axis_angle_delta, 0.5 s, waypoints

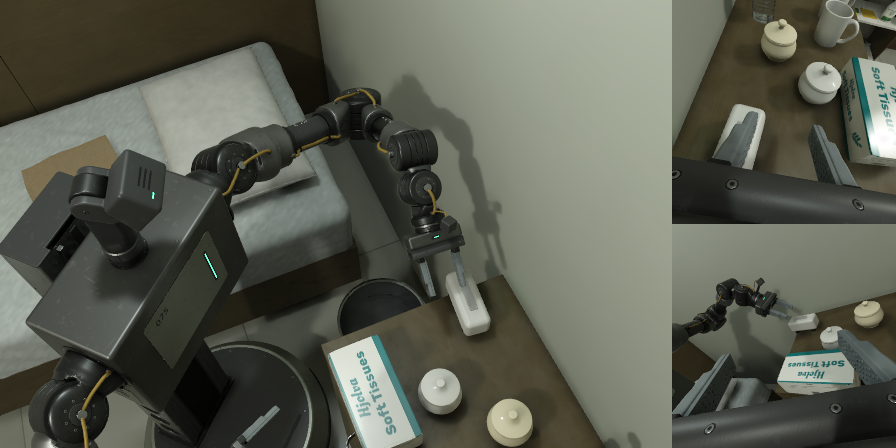R 422 -146 1116, 28 94 -20, 90 -33 -30, 110. L 525 291 953, 51 -59 -63, -75 -66 0, 55. Camera 705 -366 2243, -29 46 -84, 91 41 -9

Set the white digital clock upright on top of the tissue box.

right position: 0.0 0.0 0.0
left position: 1.4 6.9 -3.5; rotation: -0.02 0.01 -1.00 1.5; gripper: 9.0
